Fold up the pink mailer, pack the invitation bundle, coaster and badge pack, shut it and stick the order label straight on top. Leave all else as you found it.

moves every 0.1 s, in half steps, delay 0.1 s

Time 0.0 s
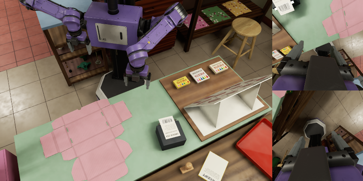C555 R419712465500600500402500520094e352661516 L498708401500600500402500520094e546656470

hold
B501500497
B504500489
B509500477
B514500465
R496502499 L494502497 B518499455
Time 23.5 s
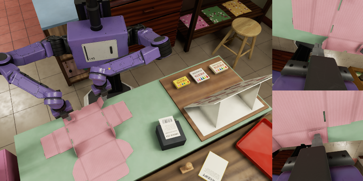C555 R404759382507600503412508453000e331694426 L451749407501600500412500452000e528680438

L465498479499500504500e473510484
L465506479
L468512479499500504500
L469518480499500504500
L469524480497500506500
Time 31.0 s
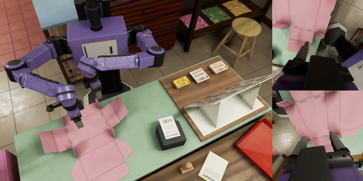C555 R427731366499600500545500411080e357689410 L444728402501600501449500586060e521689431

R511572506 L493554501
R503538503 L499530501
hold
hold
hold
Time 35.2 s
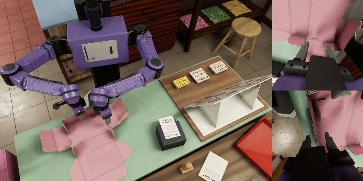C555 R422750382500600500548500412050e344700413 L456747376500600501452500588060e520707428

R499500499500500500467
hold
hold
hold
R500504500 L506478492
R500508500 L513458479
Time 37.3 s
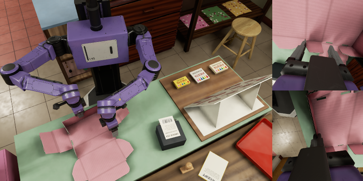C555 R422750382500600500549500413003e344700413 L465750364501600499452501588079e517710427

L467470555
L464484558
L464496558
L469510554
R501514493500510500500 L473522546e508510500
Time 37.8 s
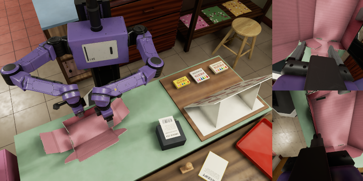C555 R422750382500600500549500413003e344700413 L459744374502600497453503588079e520706428

L480526531
L487528518
hold
R501514493500508500511 L499524501508500503488
hold
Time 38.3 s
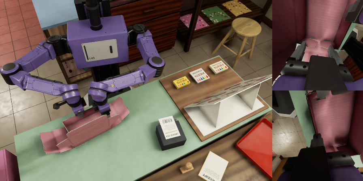C555 R422750382500600500548500412003e345700413 L455745380502600497453504588078e522706429

hold
hold
R497494497
R483460491
R463426486
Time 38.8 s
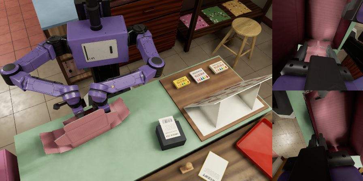C555 R422751382500600500545500411014e344700413 L455745380501600499453501588066e522706428

R428418475
R396438468500506500500e439490546
R372462464503534500500e430504555
R362478459507564499486e435506556
R360490455510590499500e442506555
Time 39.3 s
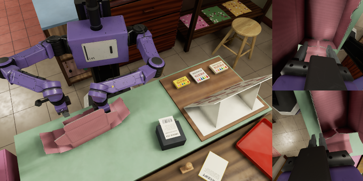C555 R404738377501600500537500407014e335696420 L455745380501600499453501588066e522706428

R363500447511600497500e452508548
R367516437511604497500e466514534
R373532428511604497500
R382544420510604499500
R396552412510604499500
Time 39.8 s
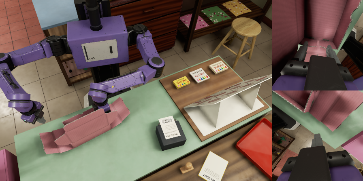C555 R376739366506600506467507406000e326698430 L455745380501600499453501588066e522706428

R437558399510604499500
R484562387510598499500
R532562381507576499500e585504416
R559558386503550500500e598512414
R554542418500526500500
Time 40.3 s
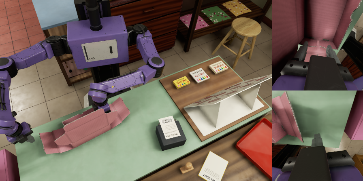C555 R368751345512599508416514447000e333699422 L455745380501600499453501588066e522706428

R536526454
hold
hold
hold
hold
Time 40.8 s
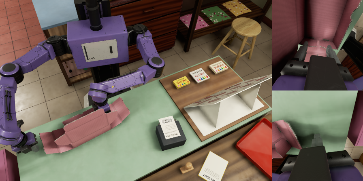C555 R373754338513599506412514454000e343700414 L455745380501600499453501588066e522706428

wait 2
R503504494
hold
R503506494
hold
R501504496
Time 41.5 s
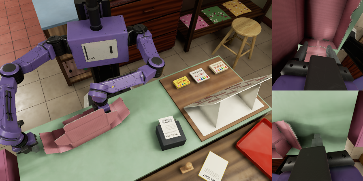C555 R374755337513599506413514453000e343701414 L455745380501600499453501588066e522706428

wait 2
R514498500501498499500
R527490504503496497500
R532474507506496494500
R532458510506496492500
R537444514509498486500
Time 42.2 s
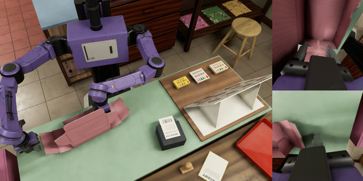C555 R377753338514599507414516452000e344700413 L455745380501600499453501588066e522706428

R542436520513500479500
R549436524517500475500
R552440524519500470512
R555456527520500466500e506502494
R555470527523500461508
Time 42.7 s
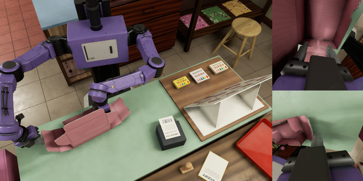C555 R385740343528595516417532454012e345696413 L455745380501600499453501588066e522706428

R551486526524500459500
R545498523524500459520
R542510520521500465500
R542518520517500472512
R548524523510500482500
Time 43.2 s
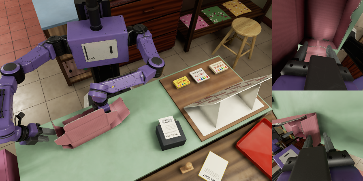C555 R395736348552580529430560461040e345699413 L455745380501600499453501588066e522706428

R552524524504500493500
R558526530499500504500
R561526530493500513500e487504507
R554524523483504520500e482496513
R540520509473508521500
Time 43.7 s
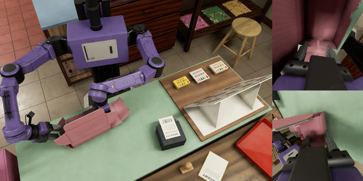C555 R406741354556577531433564463052e343701414 L455745380501600499453501588066e522706428

R525516497464512524500
R516514490460514522496
R511514486457514522500
R509516483455512522495 L503518497
R507520482452512519500
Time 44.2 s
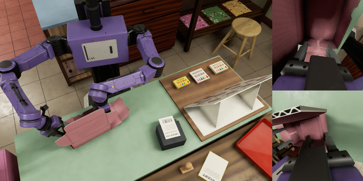C555 R412744355544589508421543456048e338699418 L455745380501600499453501588066e522706428

R507524479452510517500
R507526479452508514500e476512518
R509528480452506514496
R506532480453504515500
R503534480456504515500
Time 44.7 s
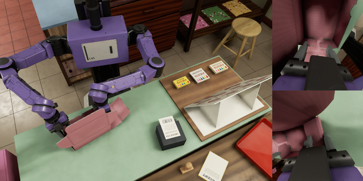C555 R413747352532591474414516451040e333699422 L455745380500600499453501588066e522707428

R502526484469502511500
hold
hold
hold
hold
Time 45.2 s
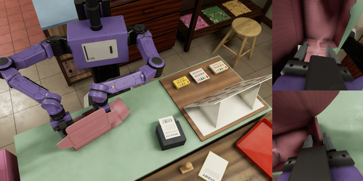C555 R414751350525586455413500451040e331700423 L455745380500600500453501588066e522707428

R496514487487500504496
R494520483474500508494
R496524479466500508500
R499524479470498507500
R499518482479498504500
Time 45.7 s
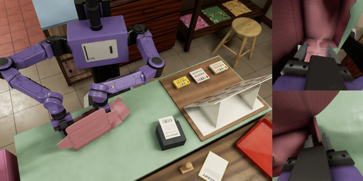C555 R413753349523581446413492451034e331701424 L455745380500600500453501588066e522707428

R494516483489500503490
R493516484496502501490
R493518487500504503490
R494518489500504503490
R499520490500502503490
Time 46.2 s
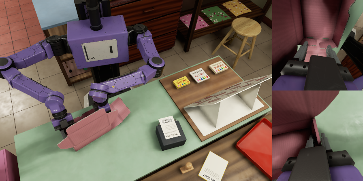C555 R413752347524576439414487451022e329702425 L455745380500600500453500588066e522707428

R501524493
R500530492
R500534492
R497540491500504506494
R497544491
R497548491 L501512496
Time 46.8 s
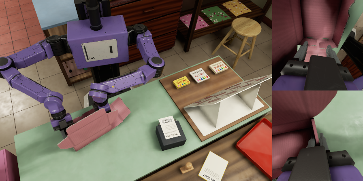C555 R412752347525575439415487449017e329702425 L455745380500600500453500588066e522707428

R497548491501506504500 L507482499
L514448503
L534426514500500500500e532452516
L555426527500494500500e558456527
L576446540501466504500
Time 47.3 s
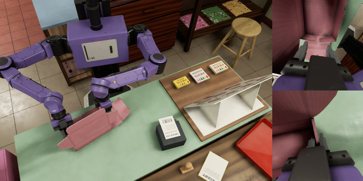C555 R412752347525575439415487449017e329702425 L459737383500600499453501588066e524702429

L590464546504434507460
R496546490 L594474550506408509460e603456567
L594480553507396510460e601462577
L594484553507392510470e598470586
L592494550507392510500e593478591
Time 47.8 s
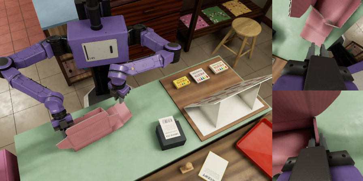C555 R413753347525575439414488450016e329702425 L477729394495600499416496554006e543694440

L576526540504392510500e579496583
L554562526506392511500e563514567
L528594509507392510500e544526544
L509610497507398510500e527530524
L496616490504422507500e516538507
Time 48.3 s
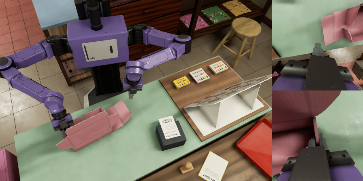C555 R413753347525575439414487450016e329702425 L490737402489599495403488480000e559693456

L492612489501450504500
L493582490501476501500
L494546491501490501500
hold
hold
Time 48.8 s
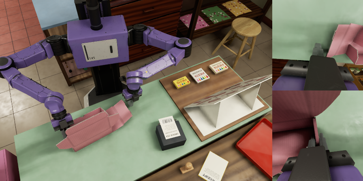C555 R413753347525575439414488450016e329702425 L488754401488599493413486452000e560699456

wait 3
L501504490
L500506486
L500508486
L499508487
hold
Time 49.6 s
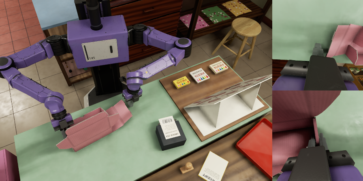C555 R413753347525575439414488450016e329702425 L488754400488599493413486452000e560700456

hold
R496538490 L495502472500498503500
R496532490 L489496452499496504500
R496524490 L483482449497496506500
R496518490 L479466462496498507500e489498486
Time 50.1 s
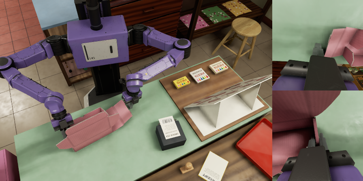C555 R413753347525575439414488450016e329702425 L487754396487599492414485451000e559700454

L471448470491498514500e496496496
L461436471489500520500
L454432467484500527500
L451434467483500531512
L449450466480500534500
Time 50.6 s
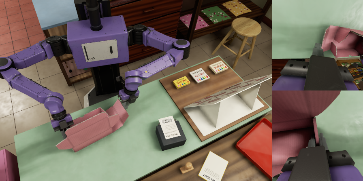C555 R413753347525575439414488451016e329702425 L480742390475596485417471452000e557698452

L446468466479500538517e510532504
L451486467476500541500
L456500470476500541521
L462510473479500535500
L459518473483500528511
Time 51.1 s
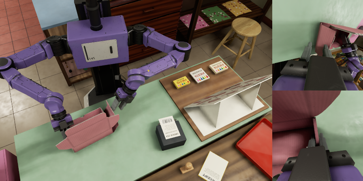C555 R413753346525575439414488451016e329702425 L470737384451582471429443459041e559704454

L454522470490500518500
L448524467
L442526464503500497500e452502446
L441528463509498486500e440492436
L452526466509496475500e434478436
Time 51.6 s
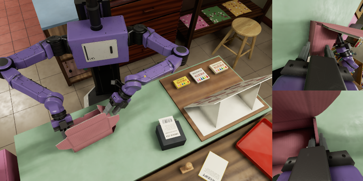C555 R413753346525575439414488451016e329702425 L460740378443575467435434462052e557708450

Re504502496 L468520470507492465500e437460444
L487518476503488458500e435446454
L499514479500486452496e438442463
L506514480498486449500e432440466
L509516483496486448494e430446468
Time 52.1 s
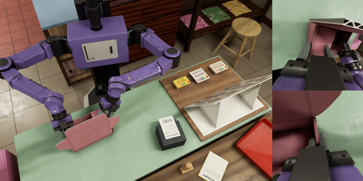C555 R413753346524575438413488452016e329702425 L455744373467588467423454455048e543701439

L511520483495488449500e431452473
L511524483492490449500e431460475
L513526482489492449500e428464478
L509528483489492449496e427472480
L511532483489494452500
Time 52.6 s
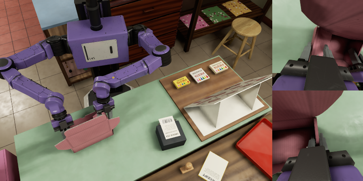C555 R413753346523575438413488452016e329702425 L457747371503592460415481451041e529691434

L514534486490496453496
L517532489490498453500
L518528493490500456500
L517526492489502460500
L516524490490502467500e462504493
